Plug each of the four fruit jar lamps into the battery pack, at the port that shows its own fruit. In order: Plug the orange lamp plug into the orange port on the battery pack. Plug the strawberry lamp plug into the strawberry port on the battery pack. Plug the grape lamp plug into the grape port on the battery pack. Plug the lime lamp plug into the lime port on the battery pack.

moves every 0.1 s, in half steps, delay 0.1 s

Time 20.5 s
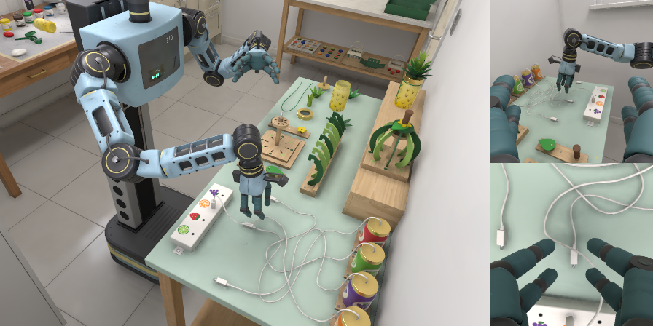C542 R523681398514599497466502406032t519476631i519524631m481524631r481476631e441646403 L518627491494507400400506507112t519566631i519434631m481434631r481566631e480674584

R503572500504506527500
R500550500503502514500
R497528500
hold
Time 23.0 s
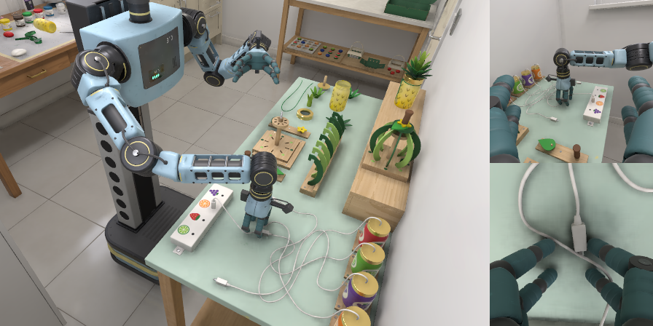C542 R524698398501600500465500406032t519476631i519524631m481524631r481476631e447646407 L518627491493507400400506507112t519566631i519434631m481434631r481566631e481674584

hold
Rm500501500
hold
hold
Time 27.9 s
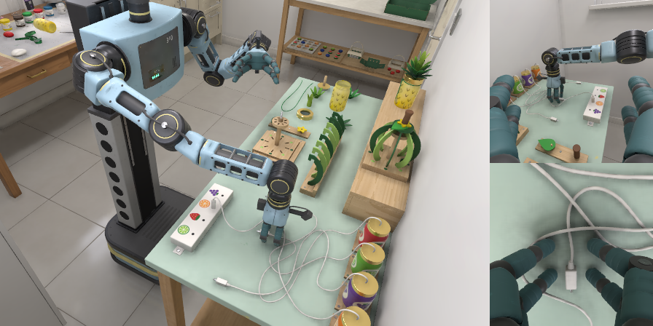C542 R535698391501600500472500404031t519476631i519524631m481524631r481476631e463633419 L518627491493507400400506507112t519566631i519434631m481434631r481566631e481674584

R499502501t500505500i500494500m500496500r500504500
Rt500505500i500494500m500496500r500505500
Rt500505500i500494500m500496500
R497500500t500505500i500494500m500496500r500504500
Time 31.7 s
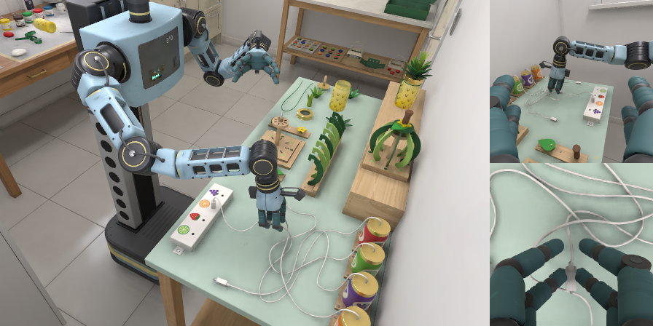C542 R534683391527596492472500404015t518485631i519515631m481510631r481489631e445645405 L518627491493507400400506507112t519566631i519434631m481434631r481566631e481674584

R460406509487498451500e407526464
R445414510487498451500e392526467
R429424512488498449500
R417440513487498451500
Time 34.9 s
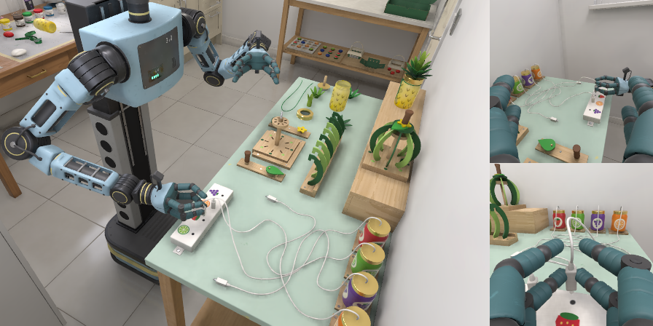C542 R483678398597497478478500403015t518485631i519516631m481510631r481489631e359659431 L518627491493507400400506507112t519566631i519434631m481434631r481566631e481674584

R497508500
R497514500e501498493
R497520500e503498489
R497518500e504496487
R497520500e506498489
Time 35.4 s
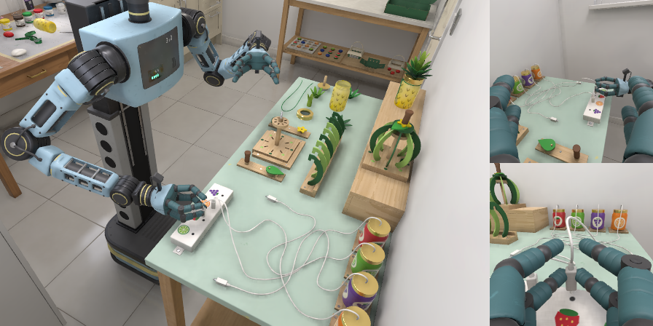C542 R483680398597497478478500403015t518485631i519516631m481510631r481489631e359659430 L518627491493507400400506507112t519566631i519434631m481434631r481566631e481674584

R499520501e506498489
R500522500e506500489
R500522500e507500487
R500526500e507502490
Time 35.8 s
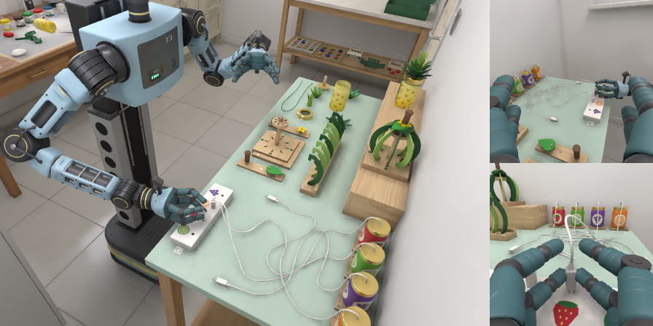C542 R483683398597496478478500403015t518485631i519516631m481510631r481489631e360658428 L518627491493507400400506507112t519566631i519434631m481434631r481566631e481674584

R500528500501502501500e507504493
R500524500e506504497
R500518500e503504500
R497506500e497500503
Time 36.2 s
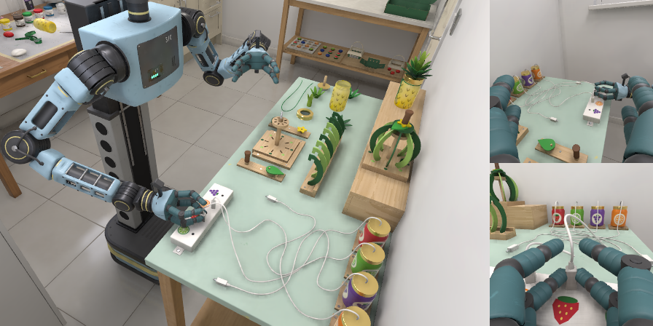C542 R483685398597495477477500403015t518485631i519516631m481510631r481489631e361659427 L518627491493507400400506507112t519566631i519434631m481434631r481566631e481674584

R497496500e493496504
R497494500e493494504
Re494496503
hold
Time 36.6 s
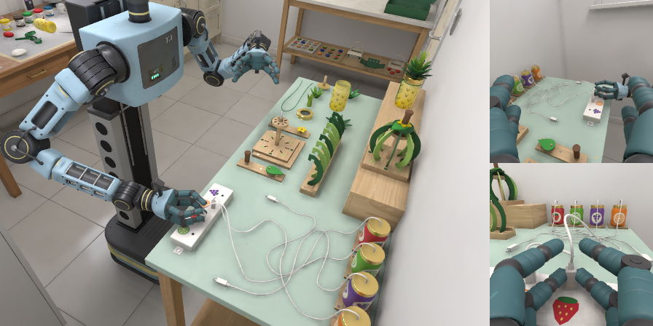C542 R483685398597497477477501403015t518485631i519516631m481510631r481489631e360658427 L518627491493507400400506507112t519566631i519434631m481434631r481566631e481674584

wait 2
Rm500458465r500543465
Rm500483492r500518492
R499498501t500499500i500501500m500501500r500499500
R496498501t500496500i500504500m500503500r500497500
R483488506500500503500t500494500i500506500m500505499r500496499
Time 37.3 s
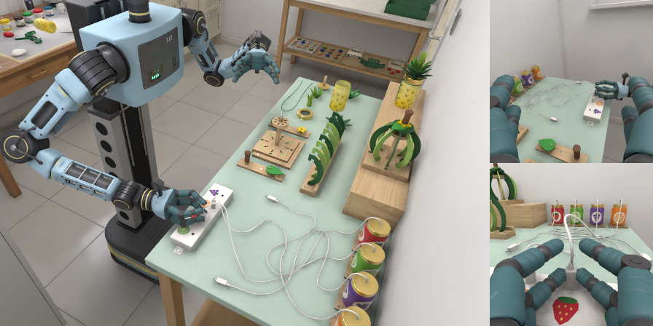C542 R483685398597497477477501403015t518485631i519516631m481512631r481487631e360658428 L518627491493507400400506507112t519566631i519434631m481434631r481566631e481674584

R469474509501500507500t500496500i500503500
R462454510503500517500m500502500
R466444509503500525500m500504500r500496500
R479452507503498523500m500504501
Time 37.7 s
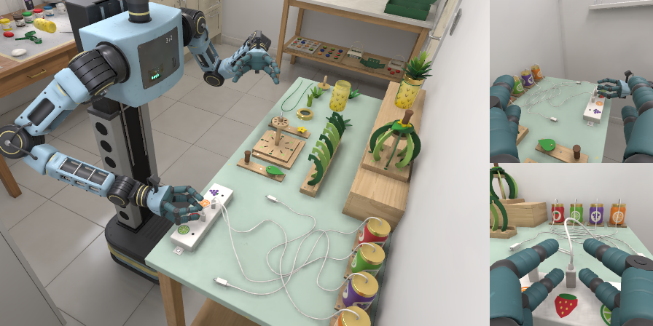C542 R479681399597501477477501403024t518480631i519520631m481516630r481484630e356655429 L518627490493507400400506507112t519566631i519434631m481434631r481566631e481674584

hold
hold
hold
hold
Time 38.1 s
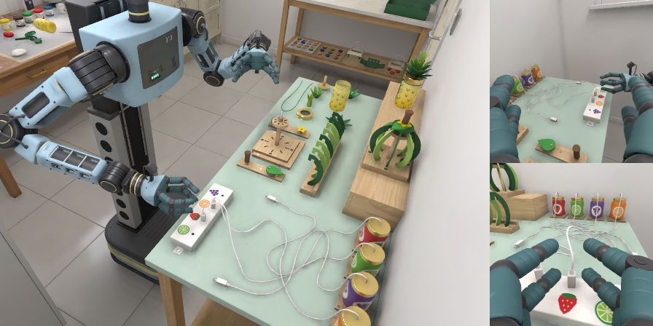C542 R477676400597511478478500403024t518480631i519520631m481519631r481480631e352651432 L518627491493507400400506507112t519566631i519434631m481434631r481566631e481674584

hold
R508468486503502514500t500496500i500504500m500505500r500496500
R520440472509502528500e521532504
R532422453513504541500e544542473
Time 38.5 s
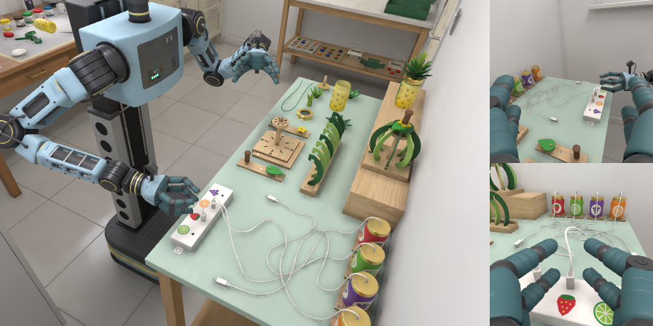C542 R478672398596517478477500403030t518477631i519522631m481523631r481478631e353653433 L518627491493507400400506507112t519566631i519434631m481434631r481566631e481674584

R538424445514504545500e563532428
R534438446514504548500e570510398
R531454452513504549500
R531470449513506549500
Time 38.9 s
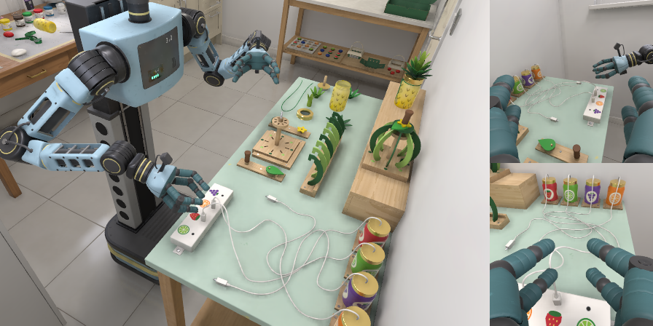C542 R484663390589540479476502403032t518476631i519524631m481524631r481476631e361656424 L518627491494507400400506507112t519566631i519434631m481434631r481566631e481674584

R538482442513506549500
R545490429514504548500
R551494426513502547500
R542498429510504541500
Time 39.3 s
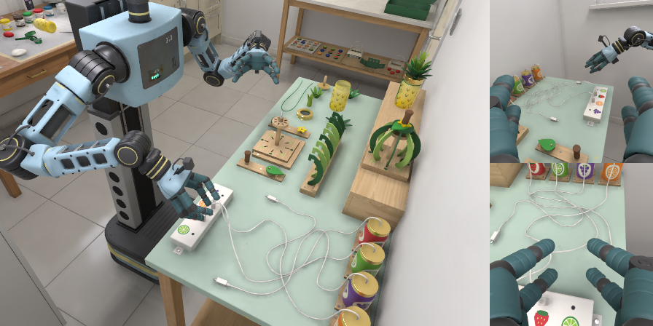C542 R490661381575564482474503404032t518476631i519524631m481524631r481476631e374647402 L518627490494507400400506507112t519566631i519434631m481434631r481566631e481674584

R527500431507506535500
R520502435506508531500e571474469
R524506436509506531500
R538514436511504537500
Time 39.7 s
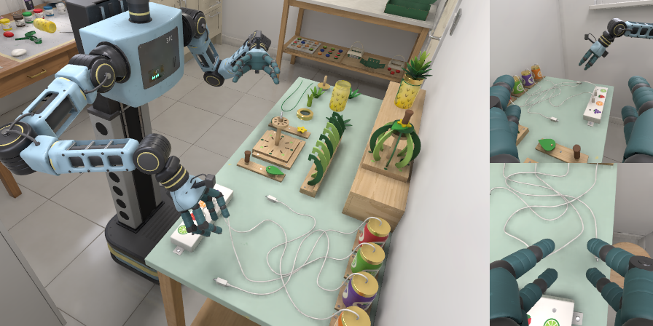C542 R496662368558580483469502405032t518476631i519524631m481524631r481476631e389631389 L518627491494507400400506507112t519566631i519434631m481434631r481566631e481674584

R549526436512502542500
R553538438513500547500
R548552446512500548500
R539566457512502548500
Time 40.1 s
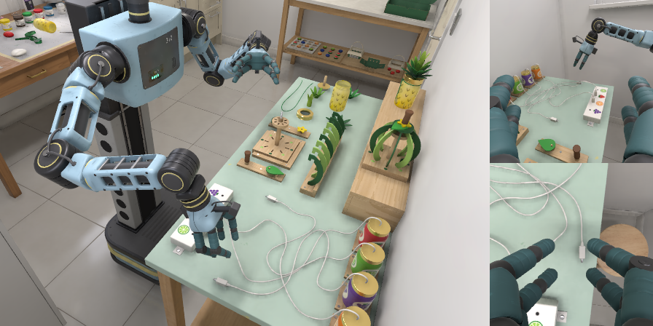C542 R502667358539591489468503405032t518476631i519524631m481524631r481476631e408638389 L518627490494507400400506507112t519566631i519434631m481434631r481566631e481674584

R530580470512502548500
R521590482512502548500
R514590491510502541500
R508586500506502531500
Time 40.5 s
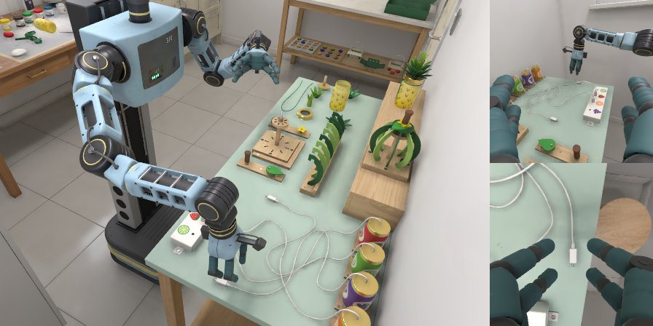C542 R506681352513599497466502406032t518476631i519524631m481524631r481476631e431635393 L518627490494507400400506507112t519566631i519434631m481434631r481566631e481674584

R503568503503500520500
R500542506
hold
R499506504
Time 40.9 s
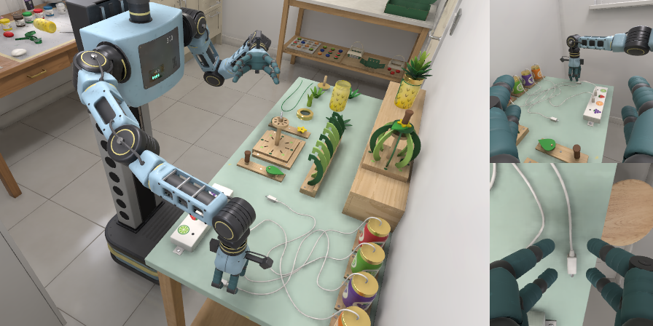C542 R507691352501600500466500406032t518476631i519524631m481524631r481476631e445632399 L518627491493507400400506507112t519566631i519434631m481434631r481566631e481674584

hold
hold
R499512501500502500500t500505500i500495500m500494500r500504500
R499526499
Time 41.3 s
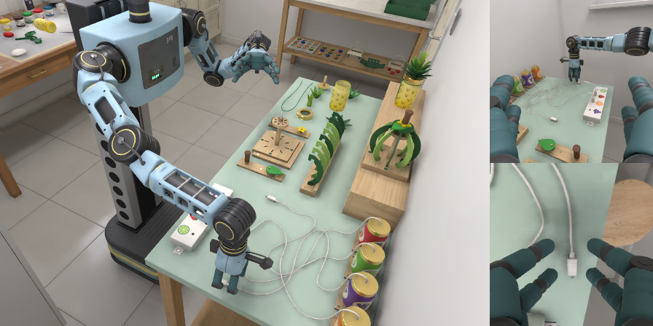C542 R507691352501600499466500406032t518476631i519524631m481524631r481476631e445632399 L518627491493507400400506507112t519566631i519434631m481434631r481566631e481674584

R499532499t500505500i500495500r500504500
R499532501t500505500i500495500m500494500r500504500
R497522503t500505500i500495500m500494500r500504500
R497514503t500505500i500495500m500494500r500504500
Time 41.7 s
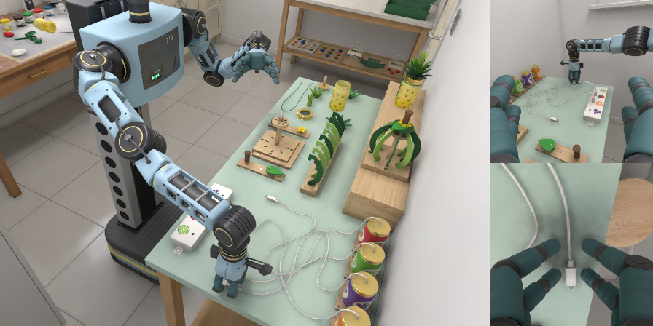C542 R507697351501600500465500406019t518483631i519517631m481517631r481481631e449631402 L518627491493507400400506507112t519566631i519434631m481434631r481566631e481674584

R497506503t500505500i500495500m500494500r500504500
Rt500505500i500495500m500494500r500504500
Rt500505500i500495500m500494500r500504500
R499502504t500505500i500495500m500499499r500499500
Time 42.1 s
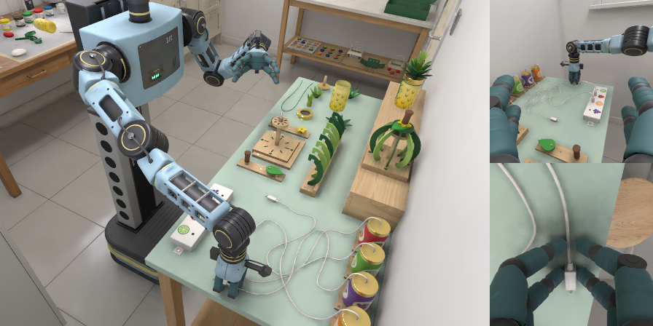C542 R507698351501600499465500406005t518490631i519511631m481512632r481485631e450631403 L518627491493507400400506507112t519566631i519434631m481434631r481566631e481674584

Rt500505500i500495500r500499500
Rt500505500i500495500
Rt500506500i500495500m500499500
R497502503t500506499i500494499
